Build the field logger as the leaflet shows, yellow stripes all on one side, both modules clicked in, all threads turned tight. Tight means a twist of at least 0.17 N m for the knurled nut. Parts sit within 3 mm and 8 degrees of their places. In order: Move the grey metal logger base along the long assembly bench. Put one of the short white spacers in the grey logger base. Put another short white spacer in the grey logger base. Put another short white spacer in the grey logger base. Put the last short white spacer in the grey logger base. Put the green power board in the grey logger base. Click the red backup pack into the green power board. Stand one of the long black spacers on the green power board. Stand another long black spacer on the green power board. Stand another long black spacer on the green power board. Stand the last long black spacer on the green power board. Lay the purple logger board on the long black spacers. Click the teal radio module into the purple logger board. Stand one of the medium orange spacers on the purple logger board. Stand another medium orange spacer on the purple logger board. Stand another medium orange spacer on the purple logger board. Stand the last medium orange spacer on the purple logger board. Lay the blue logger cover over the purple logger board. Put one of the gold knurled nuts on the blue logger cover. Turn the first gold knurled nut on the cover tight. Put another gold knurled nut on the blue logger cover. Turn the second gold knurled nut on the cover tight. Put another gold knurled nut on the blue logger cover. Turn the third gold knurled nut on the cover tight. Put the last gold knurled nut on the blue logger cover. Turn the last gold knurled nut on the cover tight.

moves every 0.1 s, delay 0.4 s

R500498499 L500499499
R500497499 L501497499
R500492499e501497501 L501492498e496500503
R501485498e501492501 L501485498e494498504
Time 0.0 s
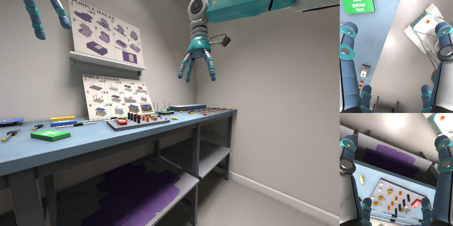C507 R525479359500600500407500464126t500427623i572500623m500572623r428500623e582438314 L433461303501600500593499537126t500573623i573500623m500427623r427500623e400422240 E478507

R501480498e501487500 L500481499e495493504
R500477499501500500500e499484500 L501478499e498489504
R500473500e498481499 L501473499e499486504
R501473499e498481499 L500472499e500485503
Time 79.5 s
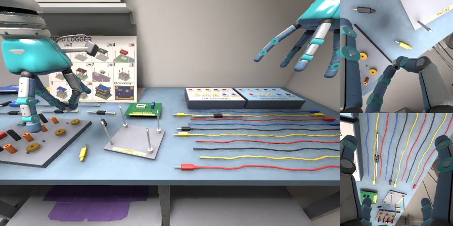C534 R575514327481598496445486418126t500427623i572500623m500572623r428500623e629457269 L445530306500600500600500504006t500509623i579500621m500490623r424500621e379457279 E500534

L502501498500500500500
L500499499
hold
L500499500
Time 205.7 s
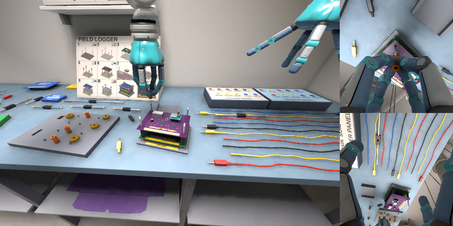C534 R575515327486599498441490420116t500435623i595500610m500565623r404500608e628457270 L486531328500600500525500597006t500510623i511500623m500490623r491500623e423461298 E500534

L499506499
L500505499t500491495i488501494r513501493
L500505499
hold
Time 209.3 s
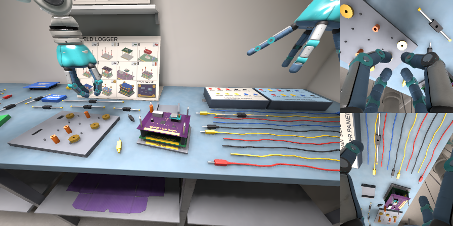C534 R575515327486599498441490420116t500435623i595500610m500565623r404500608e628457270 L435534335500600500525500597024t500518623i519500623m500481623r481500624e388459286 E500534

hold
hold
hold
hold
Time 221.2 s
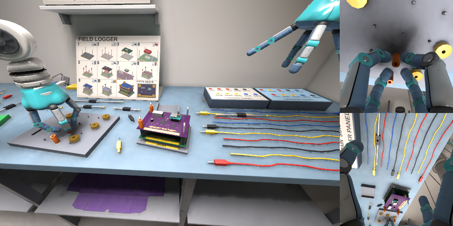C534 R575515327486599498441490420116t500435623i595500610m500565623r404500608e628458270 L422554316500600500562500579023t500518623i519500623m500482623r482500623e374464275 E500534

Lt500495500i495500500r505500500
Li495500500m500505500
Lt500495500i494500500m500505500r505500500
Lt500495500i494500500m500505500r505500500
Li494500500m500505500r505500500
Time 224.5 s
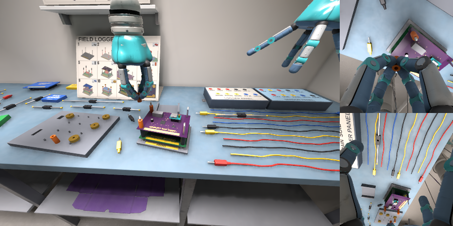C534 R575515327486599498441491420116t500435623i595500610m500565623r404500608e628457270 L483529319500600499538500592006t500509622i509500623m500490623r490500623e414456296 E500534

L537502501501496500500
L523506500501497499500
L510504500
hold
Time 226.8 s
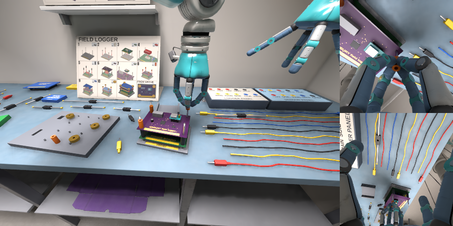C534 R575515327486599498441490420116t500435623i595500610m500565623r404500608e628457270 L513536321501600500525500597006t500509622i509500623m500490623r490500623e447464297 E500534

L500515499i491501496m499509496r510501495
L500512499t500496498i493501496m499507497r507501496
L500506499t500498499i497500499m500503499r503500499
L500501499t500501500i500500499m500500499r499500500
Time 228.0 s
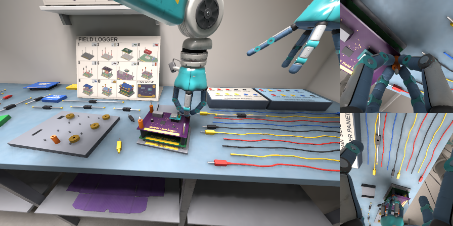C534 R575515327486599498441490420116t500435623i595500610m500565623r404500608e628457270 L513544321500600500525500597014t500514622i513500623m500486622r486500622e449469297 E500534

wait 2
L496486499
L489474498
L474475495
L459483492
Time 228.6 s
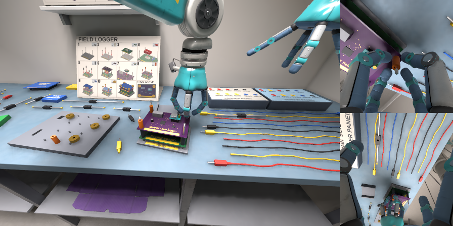C534 R575515327486599498441490420116t500435623i595500610m500565623r404500608e628457270 L514544321500600500525500597024t500519623i519500623m500481623r482500623e449469297 E500534

L450491491
L448496491
L448499491499500501500
L448499491
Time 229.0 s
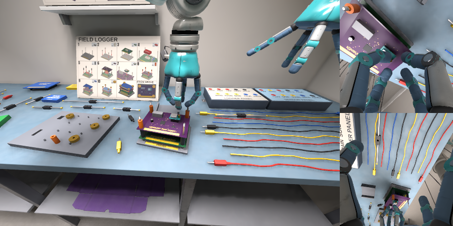C534 R575515327486599498441490420116t500435623i595500610m500565623r404500608e628457270 L505535320501600500525499597024t500519623i519500623m500481623r482500623e441463298 E500534

L448499490
L448499490
L448498491
L448498491e457492478
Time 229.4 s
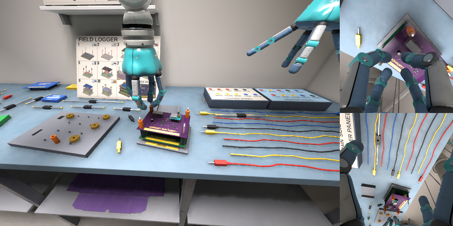C534 R575515327486599498441490420116t500435623i595500610m500565623r404500608e628457270 L482534316500600500525500597024t500519623i519500623m500481623r482500623e419458298 E500534

L448499491e459492475
L448499491
L448499491499500500500
L449499491
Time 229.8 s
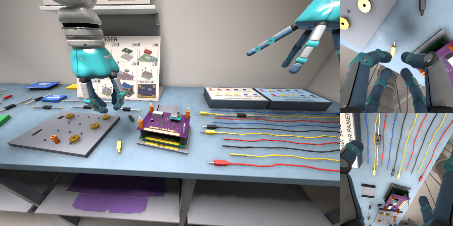C534 R575515327486599498441490420116t500435623i595500610m500565623r404500608e628457270 L459534313500600500525500597024t500519623i519500623m500481623r482500623e398455291 E500534

L451504491
L456509492
L472516494
L487519497
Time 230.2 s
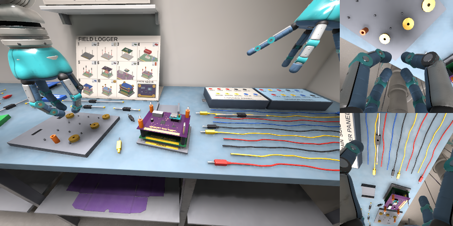C534 R575515327486599498441490420116t500435623i595500610m500565623r404500608e628457270 L436534309500600500525500597024t500519623i519500623m500481623r482500623e379452278 E500534

L496512499
L500503500
hold
hold
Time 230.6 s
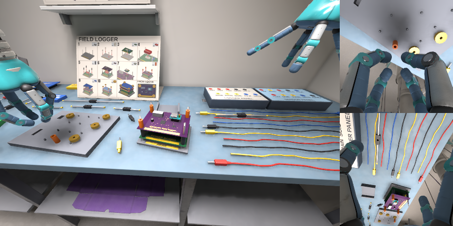C534 R575515327486599498441491420116t500435623i595500610m500565623r404500608e628457270 L420539307500600500525500597024t500519623i519500623m500481623r482500623e369454267 E500534

hold
hold
hold
hold
hold
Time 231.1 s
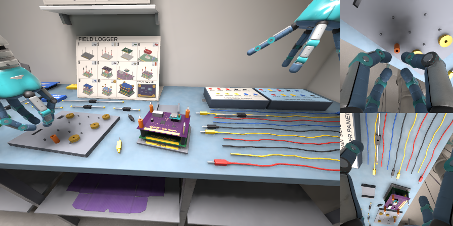C534 R575515327486599498441490420116t500435623i595500610m500565623r404500608e628457270 L420542307500600500525500597024t500519623i519500623m500481623r482500623e368455267 E500534

L501509499e502502504
L502519499e505507508
L501522499
L500521499
L500517499
L500513499
L500506499
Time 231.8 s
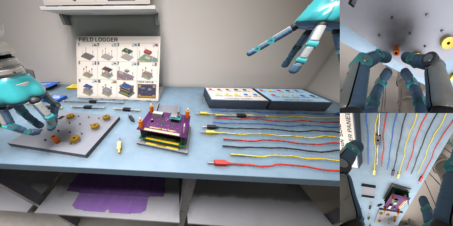C534 R575515327486599498441491420116t500435623i595500610m500565623r404500608e628457270 L420546307500600500525500597024t500519623i519500623m500481623r482500623e370457269 E500534

hold
hold
Lt500496500i496500500m500504500r504500500
Lt500495500i495500500m500505500
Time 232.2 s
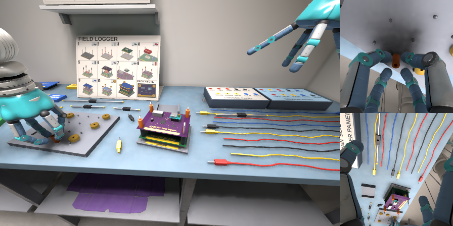C534 R575514327486599498441490420116t500435623i595500610m500565623r404500608e628457270 L420554307500600500525500597024t500519623i519500623m500481623r482500623e371461271 E500534

Lm500505500r504500500
Lt500495500i495500500m500505500r505500500
Lt500495500i495500500m500505500r505500500
L500499500t500495500i495500500m500505500r505500500
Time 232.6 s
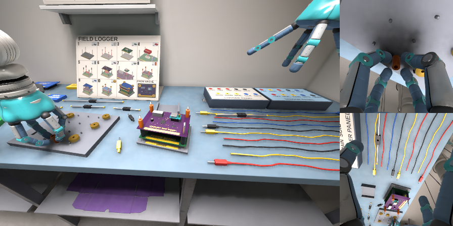C534 R575514327486599498441490420116t500435623i595500610m500565623r404500608e628457270 L420555307500600500524500597021t500517623i517500623m500483623r483500623e371462271 E500534

Lt500495500i495500500m500506500r505500500
Lt500500499i499500500m500501500r503500500
Lt500496498i494500497m500507496r505500497
Lt500493496i489500494m500512493r510500494
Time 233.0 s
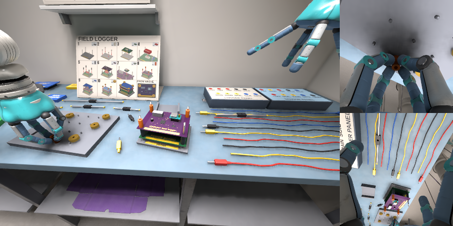C534 R575514327486599498441490420116t500435623i595500610m500565623r404500608e628457270 L420554307500600500524500597010t500511623i512500623m500488624r488500623e371462271 E500534

Lt500490494i485500491m500515491r513500492
Li486500492
Lt500491495
hold
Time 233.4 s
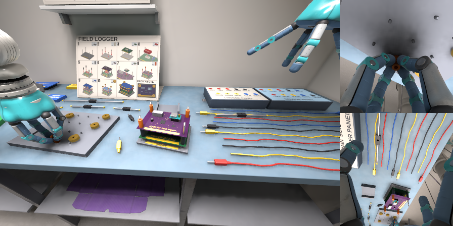C534 R575514327486599498441490420116t500435623i595500610m500565623r404500608e628457270 L420554307500600500525500597008t500511623i511500624m500489624r490500623e371462271 E500534

hold
L500487499
L500474499
L501462499
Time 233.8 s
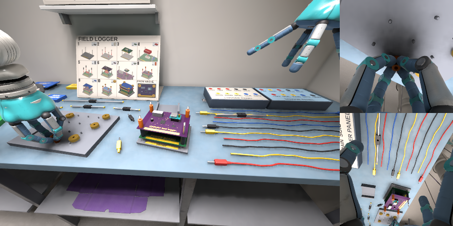C534 R575514327486599498441490420116t500435623i595500610m500565623r404500608e628457270 L420555307500600500524500597006t500510623i510500623m500490623r490500623e371462271 E500534

L503454500
L513455499e502478497
L525462498e510481507
L538475498
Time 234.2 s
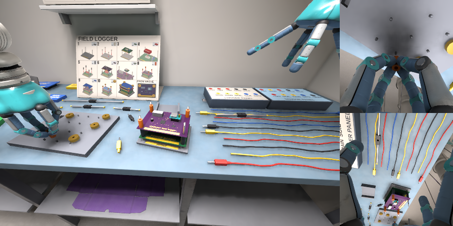C534 R575514327486599498441490420116t500435623i595500610m500565623r404500608e628457270 L420547307500600500525500597006t500510623i510500623m500490623r490500623e370459270 E500534

L547490497
L551497497
L551498497
L551498497e538501529
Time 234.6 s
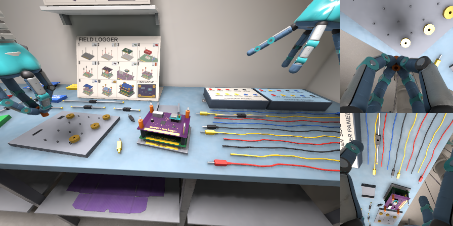C534 R575515327486599498441491420116t500435623i595500610m500565623r404500608e628457270 L428530306500600500525500597006t500510623i510500623m500490623r490500623e371450269 E500534

L551499497e542500527
L552499497
L552499497
L551499497501500499500
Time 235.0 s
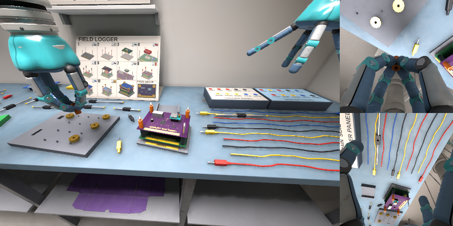C534 R575515327486599498441490420116t500435623i595500610m500565623r404500608e628457270 L450529305500600500525501597006t500510623i510500623m500490623r490500623e384450282 E500534

L550499496
L550499496
L551498497
L550498497
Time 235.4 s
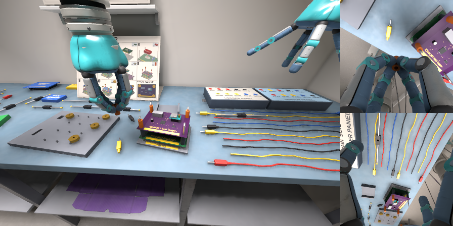C534 R575515327486599498441490420116t500435623i595500610m500565623r404500608e628457270 L473529304500600499525501597006t500510623i510500623m500490623r490500623e404451293 E500534

L546499497e546502501
L535503497e536502499
L522507498e523506499
L510505499e510507500
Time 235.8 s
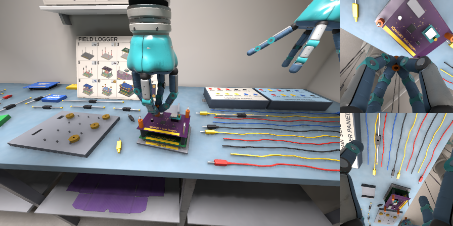C534 R575515327486599498441491420116t500435623i595500610m500565623r404500608e628457270 L496529303500600500525500597006t500510623i510500623m500490623r490500623e424454298 E500534

hold
hold
L500498499
L500499499i487501492m500513493r512501493
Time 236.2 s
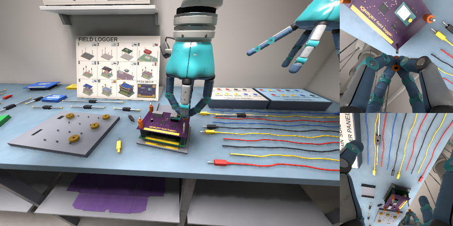C534 R575515327486599498441490420116t500435623i595500610m500565623r404500608e628457270 L509531302500600500525500597006t500510623i510500623m500490623r490500623e440456298 E500534

L499503500i487501492r512501493
L497507501i487501492r512501493
L498507501i487501493r512501494
L499505500i487501493r512501493
L500505499i487502493r512502493
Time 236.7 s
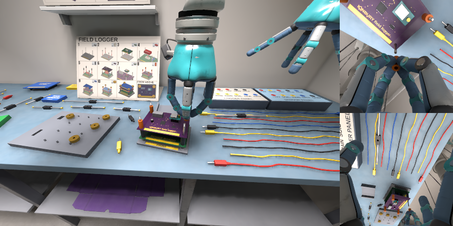C534 R575515327486599498441490420116t500435623i595500610m500565623r404500608e628457270 L510532302501600500525500597006t500510623i510500623m500490623r490500623e440457298 E500534

L500505499i487502493r512502493
Li487502493r512502494
Li487502493r512502494
L500499499i487502493r512502494
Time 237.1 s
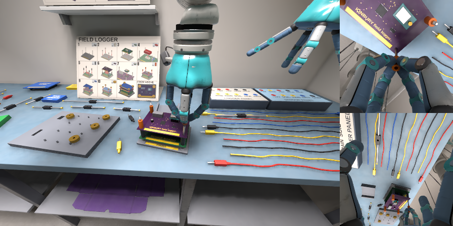C534 R575515327486599498441490420116t500435623i595500610m500565623r404500608e628457270 L509535302501600500525500597006t500510623i510500623m500490623r490500623e440459298 E500534

Li487502493r512502493
Li487502493r512502493
Li487502493r512502493
L500503499i487502493r512502493
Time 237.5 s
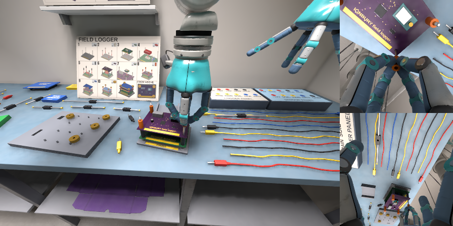C534 R575515327486599498441490420116t500435623i595500610m500565623r404500608e628457270 L509536302501600500525500597006t500510623i510500623m500490623r490500623e441460298 E500534

L500510499i487502493r512502493
L500514499i487502493m501513493r512502493
L500514499i487502493m501513493r512502493
L500510499t500496498i493501497m500507497r506501497
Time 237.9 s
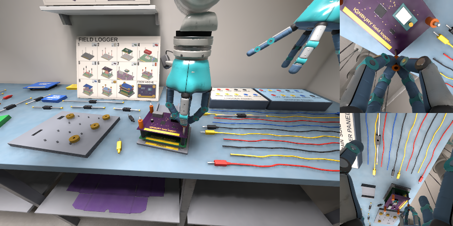C534 R575515327486599498441490420116t500435623i595500610m500565623r404500608e628457270 L509537303501600500525500597006t500510623i510500623m500490623r490500623e441460298 E500534

Lt500500501i499500500m500501500r501500500
Lt500502500i501500500m500499500r499500500
Lt500503500i503500500m500497500r497500500
Lt500504499i504500499m500496499r496500499
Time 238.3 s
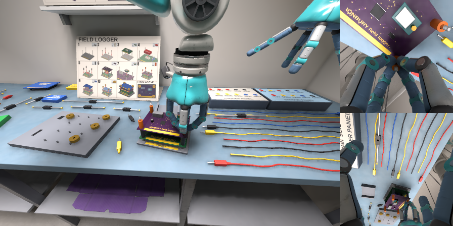C534 R575515327486599498441490420116t500435623i595500610m500565623r404500608e628457270 L509543302500600500524500597006t500510623i510500623m500490623r490500623e441463298 E500534

Lt500507499i507500499m500492499r493500499
Li506500500m500494500r494500500
Lt500504500
hold
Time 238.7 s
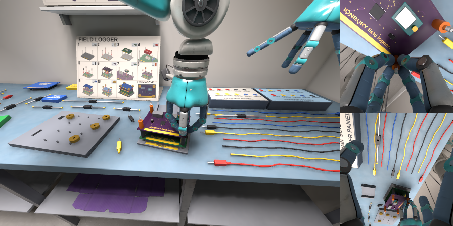C534 R575515327486599498441490420116t500435623i595500610m500565623r404500608e628457270 L509544302500600500524500597011t500512623i513500623m500488624r488500623e442464298 E500534

Lm500499500
hold
hold
R505499490501487499500 L499486499
R511499481502474499500 L496472499t500504500i505500500m500495500r495500500
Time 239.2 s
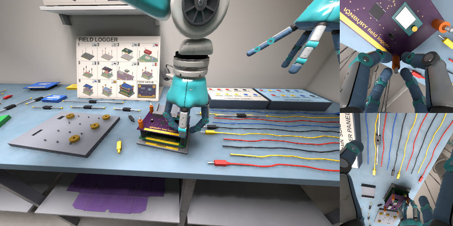C534 R575515327486599498441490420116t500435623i595500610m500565623r404500608e628457270 L509544302501600500524500597024t500519623i519500623m500482623r482500623e442464298 E500534

R517498473502463499500 L486464497500497500500t500513500i513500500m500487500r486500500
R520498467503456499500 L474463495500493499500t500521500i521500500m500479500r478500500
R521499466503453499500 L462472493499488498500t500526500i526500500m500474500r473500500
R521499466503452499500 L454482492498485497500t500527500i529500500m500471500r471500500
R521499465503452499500 L451490491498484497500t500526500i529500500m500471500r471500500
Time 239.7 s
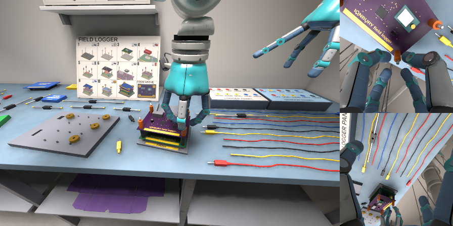C534 R579515322488599497464493407116t500435623i595500610m500565623r404500608e630457267 L507536302501600500524500597028t500521623i520500623m500480623r480500623e440460298 E500534

R521499465503452499500 L450493491499484498500t500519500
R521499466503452499500 L450494491499485498500i512500499m500488499
R520499466503452499500 L450494491498485497500
R520499466503452498500 L449494491498485497500e448493472
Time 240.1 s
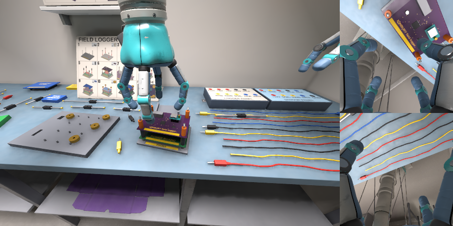C534 R588515307492600495534498406116t500435623i595500610m500565623r404500608e638455255 L490525300504600499505501600085t500550624i548500624m500452624r452500624e422451297 E500534

R520500467503452498500 L449493492499485497500
R518507470502456499500 L450493492499485498500
R514513476502463499500 L450494491498485498500
R509519485501478500500 L450494492498484497500
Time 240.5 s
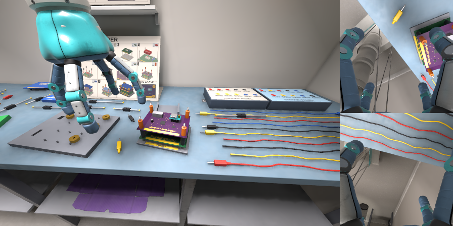C534 R598515292497600497588501453116t500435623i595500610m500565623r404500608e643451239 L468523296509600499481503598116t500565624i564500623m500436623r436500623e397449289 E500534

R504520493500492500500 L450494492499484497500
R502513497 L450494492499485498500
L450494492499485498500
L450493492499485498500
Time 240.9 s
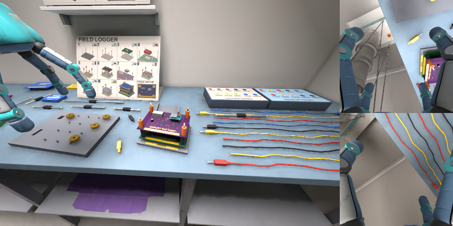C534 R605519281500600501599500511116t500435623i595500610m500565623r404500608e644445223 L445521293514599499459506591117t500565623i565500623m500435623r436500623e376446273 E500534

L449494492498485497500
L449494492498485497500
L450494492499485498500
L451494492499485498500
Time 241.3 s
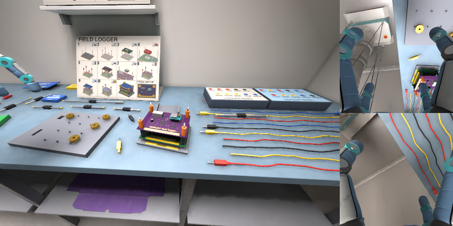C534 R606524279500600500599500514116t500435623i595500610m500565623r404500608e644445222 L423519290518598502439510579117t500565623i565500623m500435623r436500623e360446249 E500534

L454494493499486498500
L463496494499489499500
L474497495499492499500e501501484
L486498497e500503491
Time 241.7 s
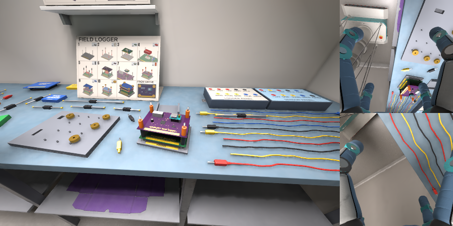C534 R606524279500600500599500514116t500435623i595500610m500565623r404500608e644445222 L401516286522598504423514562117t500565623i565500623m500435623r436500623e355445226 E500534

L496498500500499500500
hold
hold
hold
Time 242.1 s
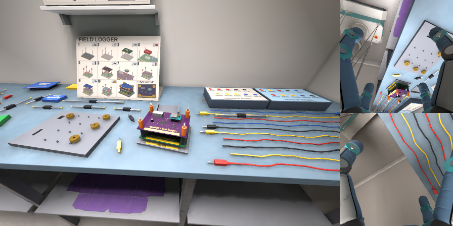C534 R606524279500600500599500514116t500435623i595500610m500565623r404500608e644445222 L386515284524597506415517550117t500565623i565500623m500435623r436500623e356444214 E500534

B500500504
B499500511
B499500520
L499498497 B499500528
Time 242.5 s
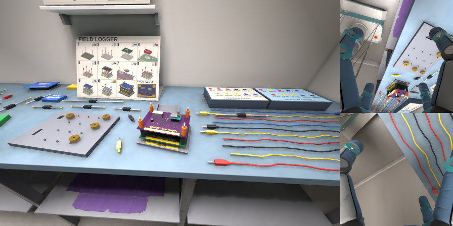C534 R606524279500600500599500514116t500435623i595500610m500565623r404500608e644445222 L386515284523597506415517550117t500565623i565500623m500435623r436500623e356445213 E500534

B498501535
R499499501 B497502542
B497502549
L500499499500499500500 B497503556
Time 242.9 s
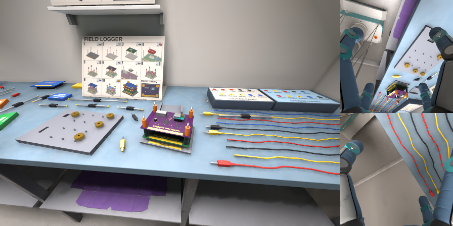C534 R606524279500600500599500514116t500435623i595500610m500565623r404500608e644445221 L386515284523597506415517550117t500565623i565500623m500435623r436500623e356445215 E500534

R500499500 B497504562
B497505568
B496506573
L499499500 B496507577
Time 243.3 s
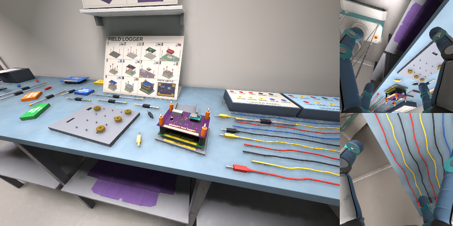C534 R606524280500600500599500514116t500435623i595500610m500565623r404500608e644446220 L386514284523597506415517549117t500565623i565500623m500435623r436500623e356445216 E500534

R500499500 B496509582
B496510585
B496511588
B496513592
